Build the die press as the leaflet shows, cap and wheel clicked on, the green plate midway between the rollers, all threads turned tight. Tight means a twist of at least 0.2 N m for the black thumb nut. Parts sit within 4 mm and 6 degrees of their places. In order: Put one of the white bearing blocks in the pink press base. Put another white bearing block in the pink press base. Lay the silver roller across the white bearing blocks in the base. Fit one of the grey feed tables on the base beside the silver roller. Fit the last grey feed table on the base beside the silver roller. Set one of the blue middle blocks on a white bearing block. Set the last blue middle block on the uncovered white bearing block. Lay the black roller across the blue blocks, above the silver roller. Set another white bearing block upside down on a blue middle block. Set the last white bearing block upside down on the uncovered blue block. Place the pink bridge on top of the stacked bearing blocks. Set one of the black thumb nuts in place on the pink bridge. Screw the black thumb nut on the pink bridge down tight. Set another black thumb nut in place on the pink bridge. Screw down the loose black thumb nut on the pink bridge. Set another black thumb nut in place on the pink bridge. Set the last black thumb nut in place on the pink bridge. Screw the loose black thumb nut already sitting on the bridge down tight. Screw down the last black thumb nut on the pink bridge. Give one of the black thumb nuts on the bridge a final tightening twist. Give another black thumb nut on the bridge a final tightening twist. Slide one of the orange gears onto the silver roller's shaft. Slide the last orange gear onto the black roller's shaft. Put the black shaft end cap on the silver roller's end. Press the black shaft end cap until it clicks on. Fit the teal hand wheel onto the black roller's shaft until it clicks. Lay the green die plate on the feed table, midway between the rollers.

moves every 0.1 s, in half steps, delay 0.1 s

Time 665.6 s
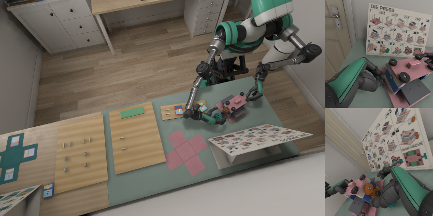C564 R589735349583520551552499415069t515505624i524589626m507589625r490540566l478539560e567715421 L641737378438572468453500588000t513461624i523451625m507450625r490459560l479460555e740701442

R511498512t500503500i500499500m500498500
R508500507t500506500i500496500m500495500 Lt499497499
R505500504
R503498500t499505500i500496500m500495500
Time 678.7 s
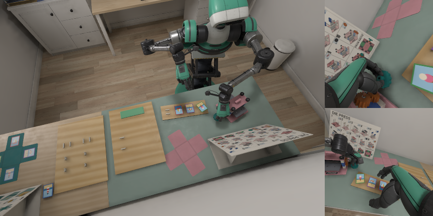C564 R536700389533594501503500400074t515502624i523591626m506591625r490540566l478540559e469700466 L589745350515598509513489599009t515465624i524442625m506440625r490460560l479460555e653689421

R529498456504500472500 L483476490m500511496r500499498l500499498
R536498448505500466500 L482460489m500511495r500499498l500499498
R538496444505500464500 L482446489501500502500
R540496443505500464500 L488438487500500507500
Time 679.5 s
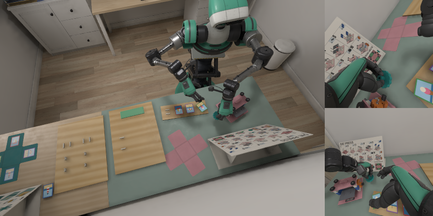C564 R552699367573567508505505400074t515502624i523591626m506591625r490540566l478540559e478710451 L584726345501600509514491599009t516465624i524442625m507440626r490459556l478458551e649685422

R543498443504500465500 L524458485499496538500e562508506
R541500445504500465500 L525462487500496540500e559512506
R540500443505502464500 L523462488500496540500
R540498443505502464500 L522460489499496538500
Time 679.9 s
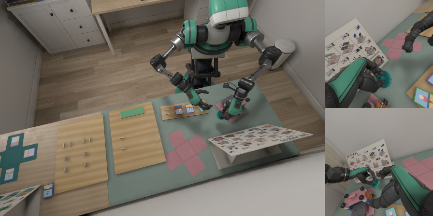C564 R561698356587548510507508401074t515502624i523591626m506591625r490540566l478540559e486716442 L588718342476597508513495599009t516465624i524442625m507440626r490457556l478458551e661685423

R541498445505500464500 L522462486499496538500
R543500443504502465500 L522464486501498539500
R543500443504502465500e555520470 L522464486501498539500
R541500447504500465500 L523462488499496538500
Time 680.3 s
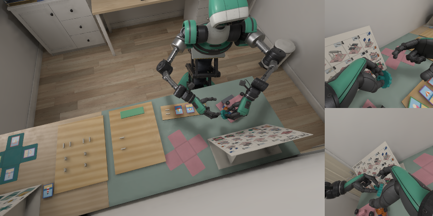C564 R571697342597520511510509401074t515502624i523591626m506591625r490540566l478540559e498722435 L592709339446584507511499599009t516465624i524442625m507440626r490457556l478458551e671690424

R537498453503500468500 L522464489499496538500
R528500464505502476500 L519464489500496540500
R518498477504502485500 L519464489500496540500e522522509
R507498490500502493500 L519464489500496537500
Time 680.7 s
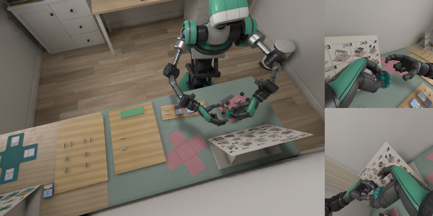C564 R578696332599499512512511401074t515502624i523591626m506591625r490540566l478540559e510725429 L595700336424565504508503600009t516465624i524442625m507440626r490457556l478458551e677696426

L516468491498498534500
L511478492499498526500
L508484494500498517500
L503492498500498510500
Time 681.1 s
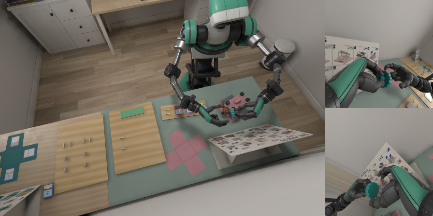C564 R579696331599497511512510401074t515502624i523591626m506591625r490540566l478540559e512725428 L598694334412548502505505600009t516465624i524442625m507440626r490457556l478458551e680700428

hold
hold
hold
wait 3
L498498501
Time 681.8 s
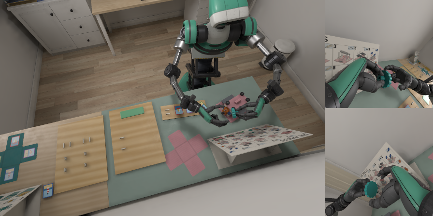C564 R579696331599497511511510401074t515502624i523591626m506591625r490540566l478540559e512725428 L598693334410544502504505600009t516465624i524442625m507440626r490457556l478458551e680701428

hold
L498500501
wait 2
R514500502498504497500
R526500505495508496500
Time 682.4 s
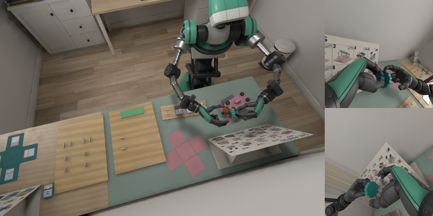C564 R579696331599497511511510401074t515502624i523591626m506591625r490540566l478540559e512725428 L598693334410544502504505600009t516465624i524442625m507440626r490457556l478458551e680701428

R539502506492510496500
R543502508490512497500
R535502507493508498500
R520498503t500503500i500499500m500497500
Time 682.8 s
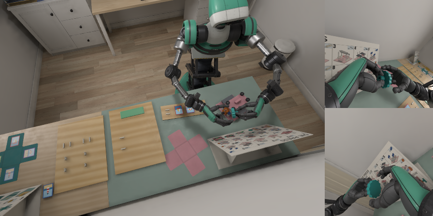C564 R586696332600495504504504400074t515502624i523591626m506591625r490540566l478540559e513729430 L598693334410544502504505600009t516465624i524442625m507440626r490457556l478458551e680701428

R510498500t500505500i500497500m500495500
R506498501m500495500
Rt500504500i500497500m500495500
Rt500504500i500497500m500495500
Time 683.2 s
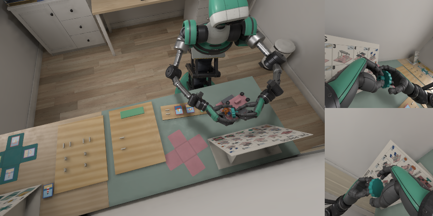C564 R589696332600494503503503400066t515506624i523588626m506587625r490540566l478540559e514730430 L598693334410544502504505600009t516465624i524442625m507440626r490457556l478458551e680701428

Rt500504500i500497500m500495500
Rt500504500i500497500m500495500
Rt500504500i500496500m500495500
Rt500504500i500496500m500495500
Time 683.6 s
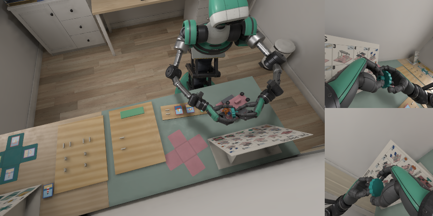C564 R589696332600494503503503400058t515510624i523585626m506581625r490540566l478540559e514730430 L598693334410544502504505600009t516465624i524442625m507440626r490457556l478458551e680701428

Rt500499500i500496500m501500500
Ri500496500m500501500
Ri500495500
Ri500495500
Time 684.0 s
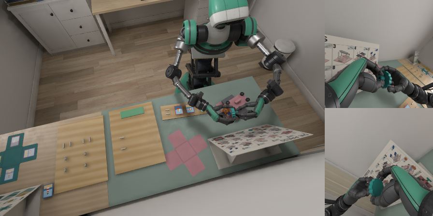C564 R589696332600494503503503400055t515511625i523580626m507580625r490540566l478540559e514730430 L598693334410544502504505600009t516465624i524442625m507440626r490457556l478458551e680701428

Rt500501500i500499500m500499500 Lt502485495i499507497m499509496
Rt500511499i500496499m500495499r500500499l501500499 Lt501495499i500502499m500503499
Rt501521497i499491498m500490497r500500497l501500498 Lt500501500i500499500m500499500
Rt502527496i499487498m500487497 Lt500501500i500498500
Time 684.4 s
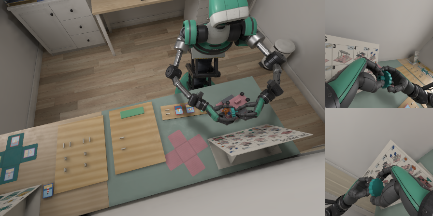C564 R589696332600494503503503400052t515512624i524578626m506580625r490540566l478540559e514730430 L598693334410544502504505600009t516465625i524442625m507440626r490457556l478458551e680701428

Ri499487498m500488497r500500497l501500497 Lt500501500i499498500m500498500
Rt502527495i499485498m500486497r500500497 Lt500502500i500498500m500498500
Rr500500497l500500498 Lt500506499i500495500m500495499r500501501l500501501
Rr500500497l500500498 Lt500509499i500492500m500492499r500501502l500500503
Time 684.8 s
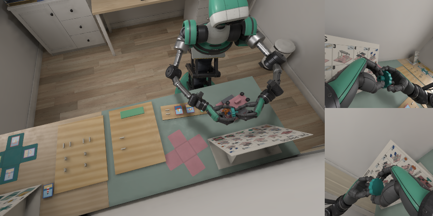C564 R589696332600494503503503400049t515514624i524577625m506578625r490540562l479540556e514730430 L598693334410544502504505600015t516468625i524439625m507437626r490457556l478458551e680701428

Rr500500497l500500498 Lt500507500m500494500r500502506l501502505
Lm499497500r500501504l500501503
Rr500501498l500501498 Lr500503504l501502505
Lr500502503
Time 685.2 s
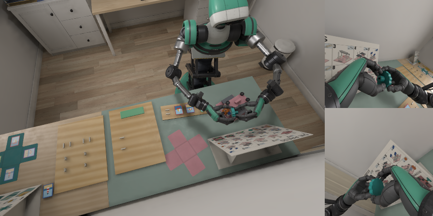C564 R589696332600494503503503400049t515514625i524577626m506578625r491540559l479540553e514730430 L598693334410544502504505600030t515476625i524431625m506431625r490459561l478460555e680701428

Lr500501503l501501503
Rr499501499l500501499 Lr500500502l500500502
Lr500500502
Lr500500502
Rt503527494m500487497r500501499 Lr500499501
L501498502r500499501
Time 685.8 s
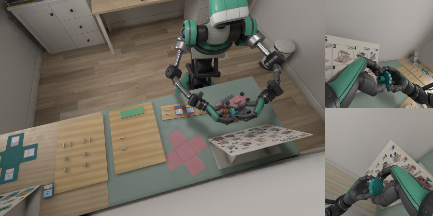C564 R589696332600494503503503400049t515514625i524577626m506578625r490541557l478542552e514730430 L598693334410544502504505600030t515476625i524431625m506431625r490461565l478461560e680701428

R496500501 L506496501
R488502501 L514496502
R476504501 L528494504
R461506504 L543494508502500499500t500496500i500503500m500502500
